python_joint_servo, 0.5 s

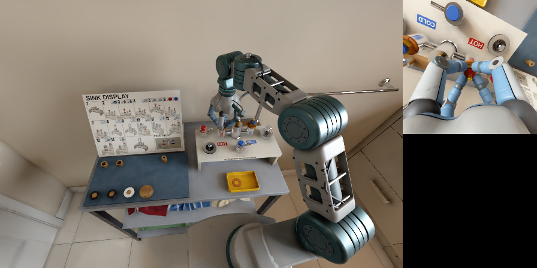R joints 82 -105 35 64 -1 81 -43, 511 23 196, 0 0 -100, 38 92 0, 20, tips 0 -19 156, 18 0 156, 0 20 157, -19 0 157. Torso joints 579. Base. Head -5 50. Camera 16 156 727, 64 -6 -77, -9 -100 0
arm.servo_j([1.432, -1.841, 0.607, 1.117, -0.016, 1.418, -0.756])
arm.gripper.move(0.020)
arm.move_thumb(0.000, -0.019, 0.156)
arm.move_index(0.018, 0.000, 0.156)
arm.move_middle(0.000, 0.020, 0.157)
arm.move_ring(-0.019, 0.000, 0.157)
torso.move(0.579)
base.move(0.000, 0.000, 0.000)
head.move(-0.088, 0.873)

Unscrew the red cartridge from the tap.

arm.servo_j([1.404, -1.818, 0.582, 1.151, -0.002, 1.404, -1.809])
arm.gripper.move(0.005)
arm.move_thumb(0.000, 0.002, 0.143)
arm.move_index(-0.013, 0.000, 0.135)
arm.move_middle(0.000, -0.014, 0.134)
arm.move_ring(0.016, 0.000, 0.133)
